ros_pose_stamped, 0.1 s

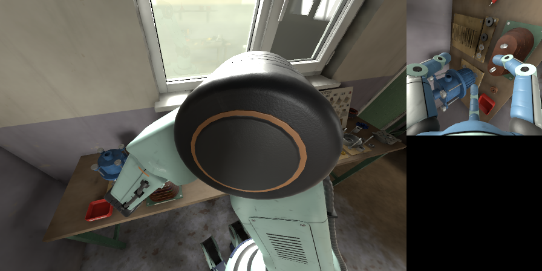R 408 251 896, 64 -14 -76, -65 43 -63, 84, tips 0 -56 147, 41 23 147, -41 24 147. Base. Head -26 46. Camera 51 175 1428, 63 -30 -72, -44 -90 0
pose: {position: {x: 0.4082, y: 0.2513, z: 0.8959}, orientation: {x: -0.480, y: 0.805, z: -0.237, w: 0.255}}
gripper: {position: 0.0843}
thumb: {thumb_x: 0.0000, thumb_y: -0.0560, thumb_z: 0.1468}
index: {index_x: 0.0408, index_y: 0.0234, index_z: 0.1467}
middle: {middle_x: -0.0411, middle_y: 0.0237, middle_z: 0.1468}
base: {forward: 0.0000, left: 0.0000, turn_left: 0.000}
head: {pan: -0.451, tilt: 0.800}

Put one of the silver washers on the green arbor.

pose: {position: {x: 0.4300, y: 0.2532, z: 0.9086}, orientation: {x: -0.449, y: 0.839, z: -0.199, w: 0.235}}
gripper: {position: 0.0650}
thumb: {thumb_x: 0.0000, thumb_y: -0.0469, thumb_z: 0.1468}
index: {index_x: 0.0302, index_y: 0.0174, index_z: 0.1360}
middle: {middle_x: -0.0305, middle_y: 0.0177, middle_z: 0.1360}
